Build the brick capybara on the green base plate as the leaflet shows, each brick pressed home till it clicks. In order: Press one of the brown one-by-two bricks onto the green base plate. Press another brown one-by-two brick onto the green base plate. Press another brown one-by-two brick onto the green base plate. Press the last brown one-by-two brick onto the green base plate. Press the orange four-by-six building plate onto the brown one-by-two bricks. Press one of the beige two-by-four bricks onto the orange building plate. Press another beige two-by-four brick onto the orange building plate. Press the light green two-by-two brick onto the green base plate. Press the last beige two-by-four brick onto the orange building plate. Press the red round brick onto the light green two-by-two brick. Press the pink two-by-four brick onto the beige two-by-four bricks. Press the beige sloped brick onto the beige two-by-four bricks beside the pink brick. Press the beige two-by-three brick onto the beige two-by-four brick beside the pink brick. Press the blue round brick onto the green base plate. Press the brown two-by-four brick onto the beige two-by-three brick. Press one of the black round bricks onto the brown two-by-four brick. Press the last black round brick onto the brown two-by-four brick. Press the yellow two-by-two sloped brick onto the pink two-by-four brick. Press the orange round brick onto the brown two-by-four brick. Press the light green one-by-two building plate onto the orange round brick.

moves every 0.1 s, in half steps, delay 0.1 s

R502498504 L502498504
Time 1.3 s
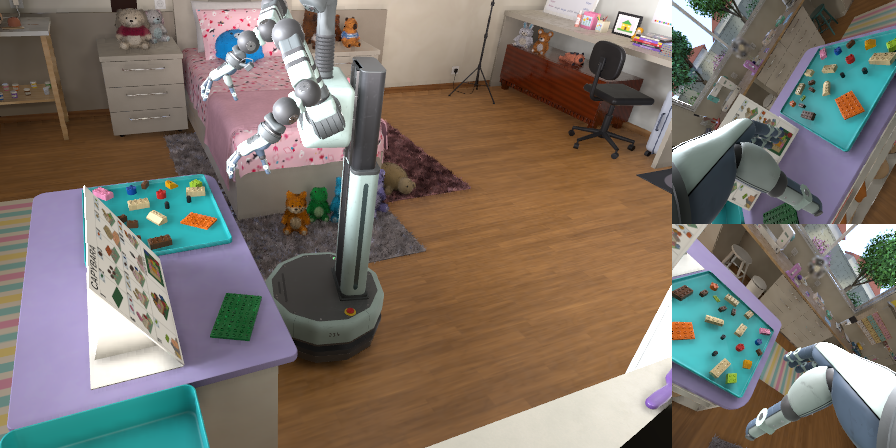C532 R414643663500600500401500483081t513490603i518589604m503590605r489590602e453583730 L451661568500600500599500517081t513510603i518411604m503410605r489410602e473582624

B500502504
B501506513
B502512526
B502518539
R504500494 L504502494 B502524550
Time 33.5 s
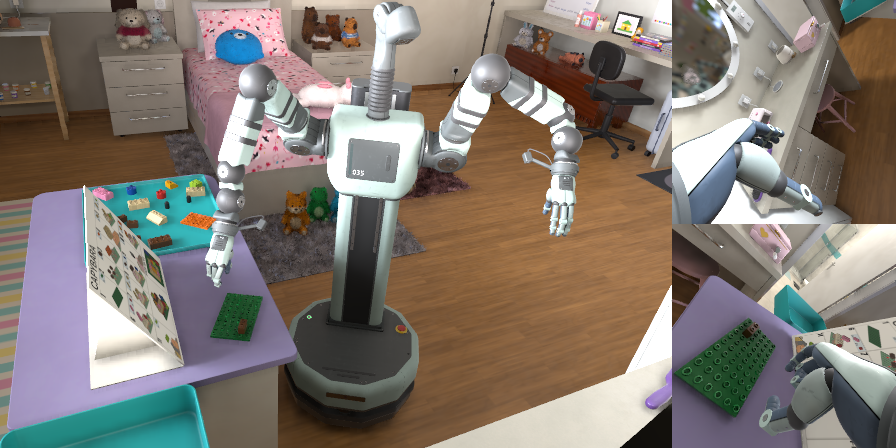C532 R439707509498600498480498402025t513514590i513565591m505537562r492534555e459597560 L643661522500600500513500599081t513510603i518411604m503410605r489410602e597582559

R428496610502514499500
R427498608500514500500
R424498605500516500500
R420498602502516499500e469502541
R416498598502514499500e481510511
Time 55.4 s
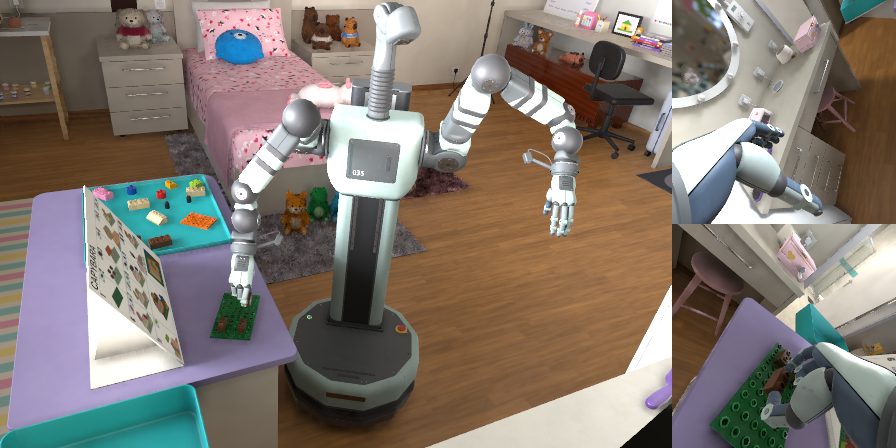C532 R456715499500600500496500400017t514519591i514558592m505538553r492536547e486611542 L644661522500600500513500599081t513510603i518411604m503410605r489410602e597583559

hold
R499508503
R498518501501502497500
R499524498
R499524498
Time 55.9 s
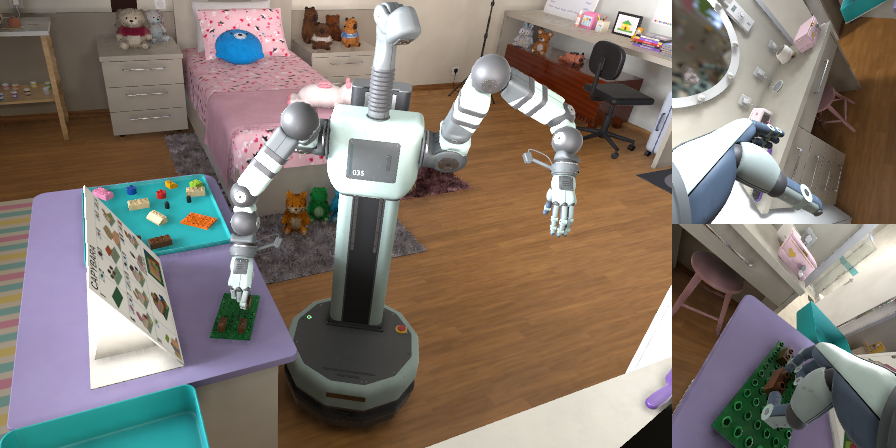C532 R456718498501600500495500400017t514519591i514558592m505538553r492536547e485612541 L644661522500600500513500599081t513510603i518411604m503410605r489410602e597583559

R498516501
R499508503
R499504503
hold
R499502503
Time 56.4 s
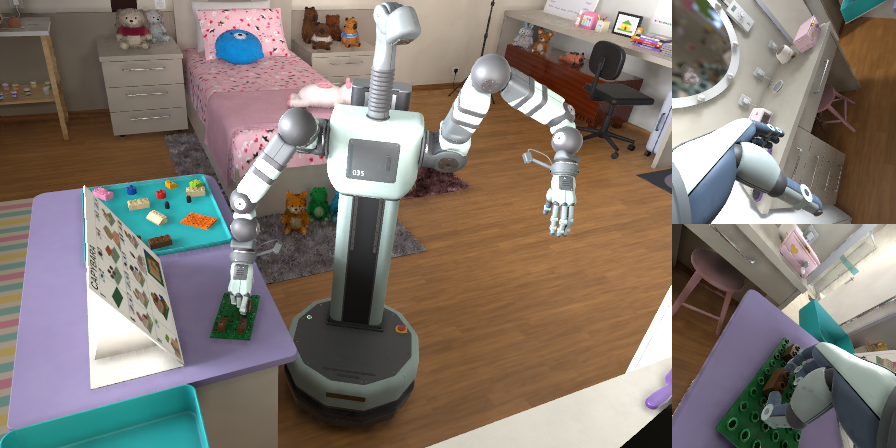C532 R455722498501600500495500400017t514519591i514558592m505538553r492536547e484616540 L644661522500600500513500599081t513510603i518411604m503410605r489410602e597583559

hold
hold
R499498503t500509497i502489496
R498496501501502497500t501512495i503486494
hold
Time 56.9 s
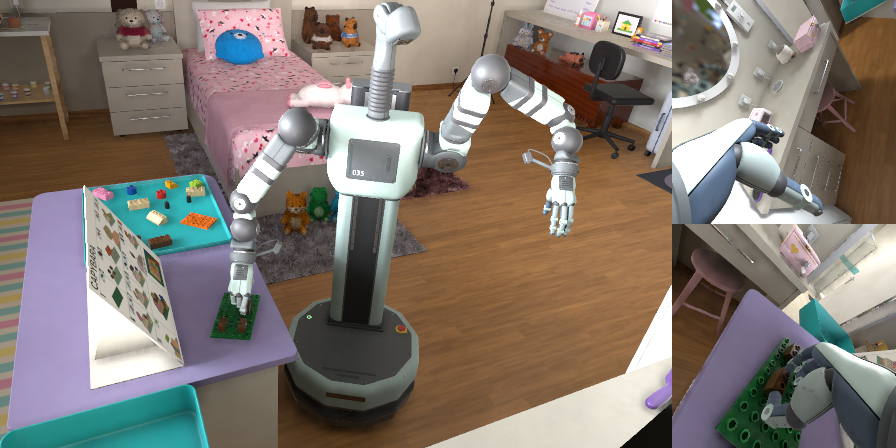C532 R455722498501600500495500400017t514519591i514558592m505538553r492536547e484616540 L643661522500600500513500599081t513510603i518411604m503410605r489410602e597583559

Rt501513495i502485494
R498500501
R498502501
R499508503
R499512503
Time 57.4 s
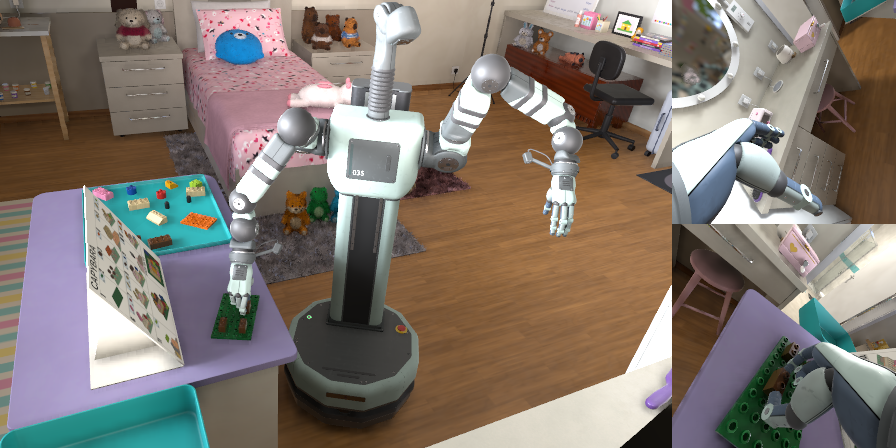C532 R455722498502600500494500400016t514519591i514558592m505538553r492536547e483616540 L644661522500600500513500599081t513510603i518411604m503410605r489410602e597583559

R499514503
R501512502
R499512503
R499514503
hold
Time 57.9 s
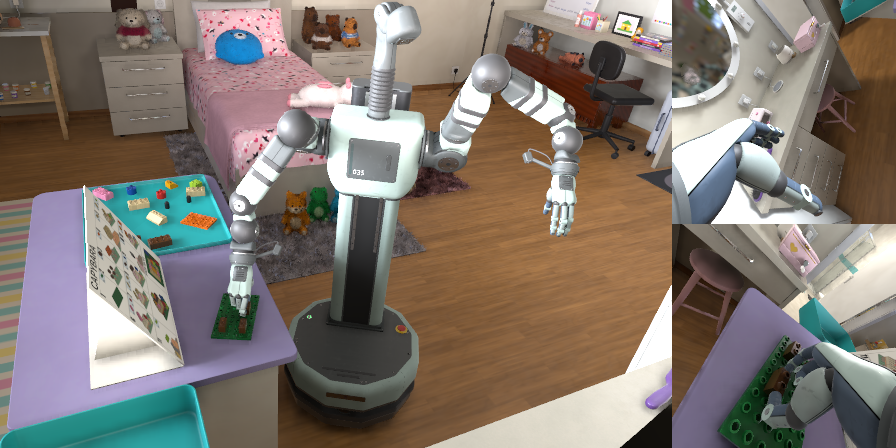C532 R455723498502600500494500400017t513519590i514558592m505538553r492536547e483617539 L644661522500600500513500599081t513510603i518411604m503410605r489410602e597583559

hold
R499508503t500507498i501492497
R499502503t500501500i500499500
R499500503t500499500i500501500
R498498501
R499496503t500498500i500501500
R499492503i500501500
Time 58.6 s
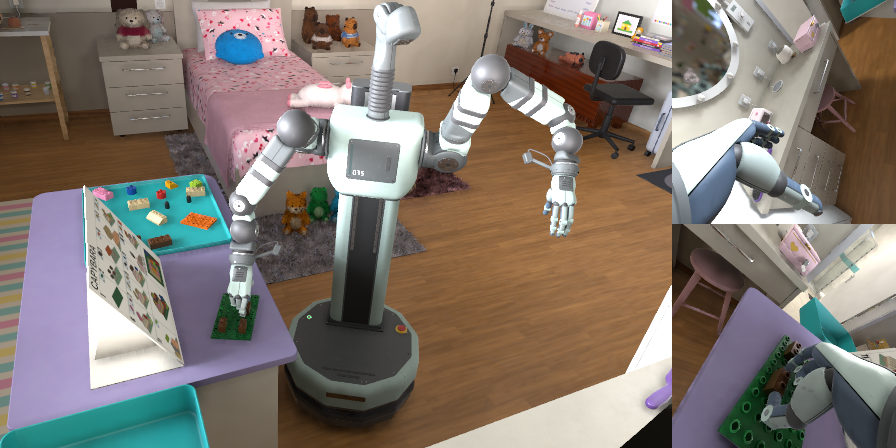C532 R455723498502600500494501400018t513518591i514560592m505538553r492536547e483616539 L644661522500600500513500599081t513510603i518411604m503410605r489410602e597583559

R499482503t499495500i499505500
R497468504i499506500m500499504r500499504
R493450512500502500500t500497500i500504500m500500505r500498506
R482438526500508500500t501500500m500500506r500498507
R458446556500516500500m500500505e495458527
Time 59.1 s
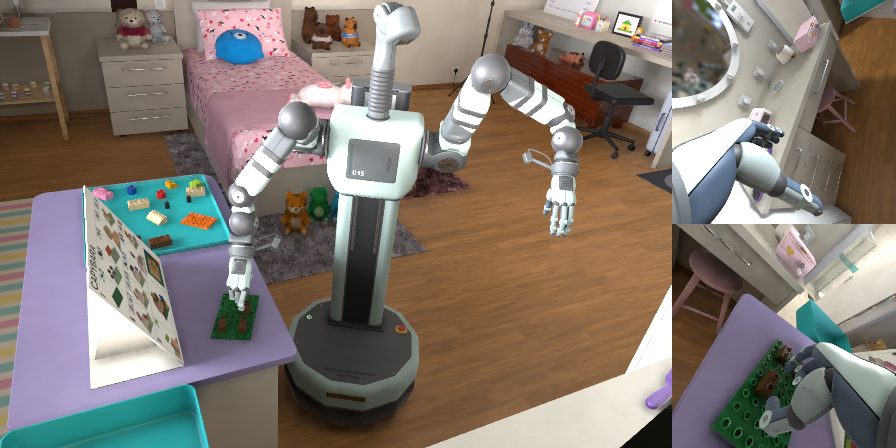C532 R455716499502600500494501400026t513513591i513565592m505537556r492535550e484611542 L643661522500600500513500599081t513510603i518411604m503410605r489410602e597583559

R436464584500524500500t500501500m500499504r500500503
R425480598500530500500
R422492601500534500500i500500499
R421496604500536500500m500500501
R419496605501536502500
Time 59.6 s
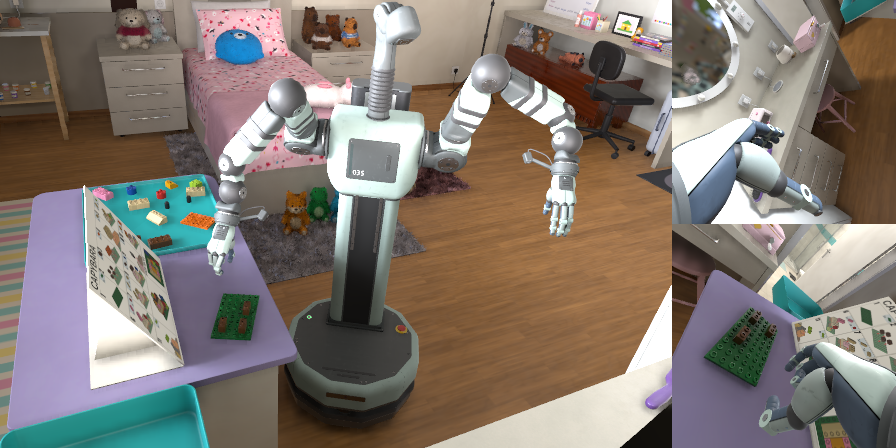C532 R438707521502600500470500405025t513514591i514565592m505536562r492534555e475601550 L643661522500600500513500599081t513510603i518411604m503411605r489410602e597583559

R417496601501534502500
R414496598501534502500
R410496594501534502500e431502533
R403496588500536500500e437508530
R395496577500536500500
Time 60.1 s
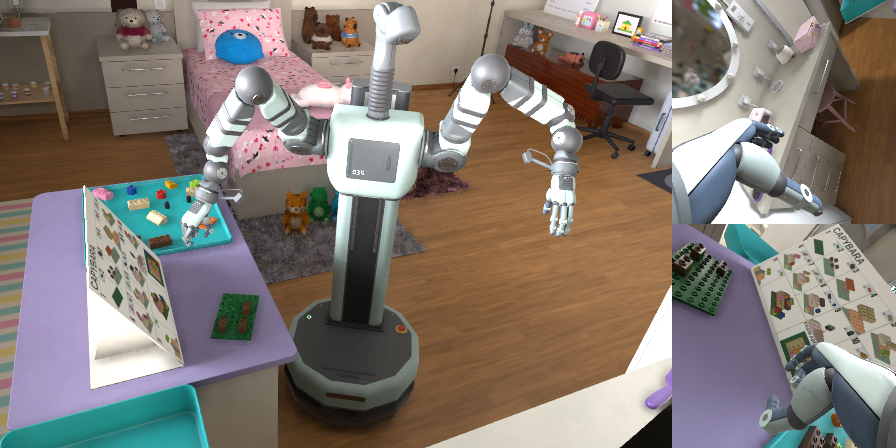C532 R415706549501600500440500420025t513514591i514565591m505536562r492534555e455599560 L643661522500600500513500599081t513510603i518411604m503410605r489410602e597582559

R389498564501534502500
R384498549501534502500
R380500537501534502500
R387508527501530502500
R399518521499524503500
